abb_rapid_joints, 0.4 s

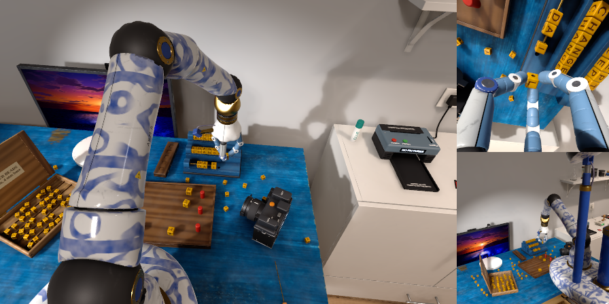R joints -1 50 -24 86 27 46 -24, 594 -130 102, 7 0 -100, 99 -15 7, 18, tips 0 -17 146, 15 9 146, -14 8 146. Torso joints 589. Base. Camera -77 -167 731, 73 3 -68, 7 -100 3
MoveAbsJ [-1.4,50.1,-23.7,85.9,26.8,45.8,-23.9], vmax, fine, tool0;
g_MoveTo 17.9;
Set_thumb [0.0,-17.3,146.3];
Set_index [15.5,8.8,146.3];
Set_middle [-13.7,7.9,146.3];
Set_torso [589.4];
Set_base [0.0,0.0,0.0];

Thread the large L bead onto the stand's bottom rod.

MoveAbsJ [-1.4,50.0,-23.5,86.3,27.1,44.8,-24.1], vmax, fine, tool0;
g_MoveTo 2.9;
Set_thumb [0.0,-15.0,145.4];
Set_index [10.7,6.4,144.0];
Set_middle [-9.7,5.9,145.3];
